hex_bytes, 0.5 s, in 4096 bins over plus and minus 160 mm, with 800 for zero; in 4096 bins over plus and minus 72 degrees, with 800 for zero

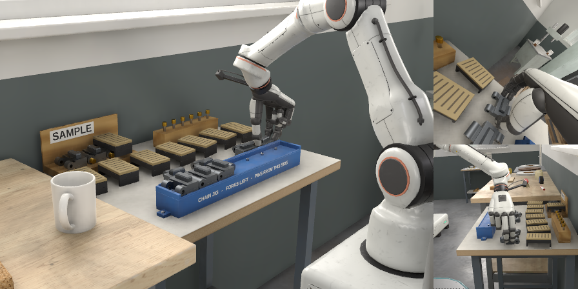R 158 506 1587, 0 100 0, 56 0 83, 54, tips 21 28 177, 33 103 178, 9 104 178, -14 59 81, -31 59 73. Base. Camera 538, 1 32 95, 100 -2 0

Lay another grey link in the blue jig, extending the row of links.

80B807732800800800B63800800800800800800800800800800800800800800800800800800
